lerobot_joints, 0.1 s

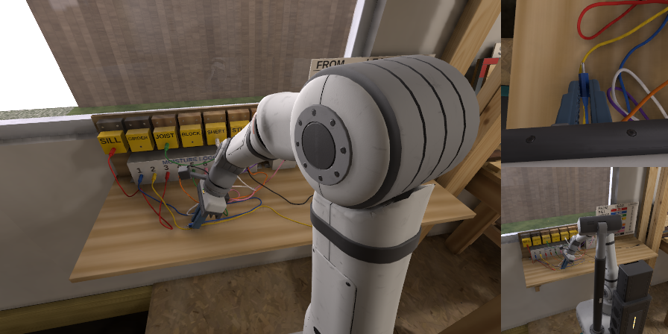R joints -17 7 124 39 51 -107, 417 224 21, -8 50 -86, 99 15 0, 11. Torso joints 268. Base. Head -9 38. Camera 10 137 512, 78 -12 -61, -15 -99 0
{"j1.pos": -16.9, "j2.pos": 7.2, "j3.pos": 124.1, "j4.pos": 39.4, "j5.pos": 51.5, "j6.pos": -107.4, "grip.pos": 10, "t1.pos": 267.6, "forward.pos": 0.0, "left.pos": 0.0, "turn_left.pos": 0.0, "pan.pos": -8.7, "tilt.pos": 37.8}

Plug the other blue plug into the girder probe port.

{"j1.pos": -18.1, "j2.pos": 4.3, "j3.pos": 122.9, "j4.pos": 37.8, "j5.pos": 54.0, "j6.pos": -103.4, "grip.pos": 0, "t1.pos": 267.7, "forward.pos": -0.1, "left.pos": 0.0, "turn_left.pos": 0.0, "pan.pos": -8.8, "tilt.pos": 37.8}
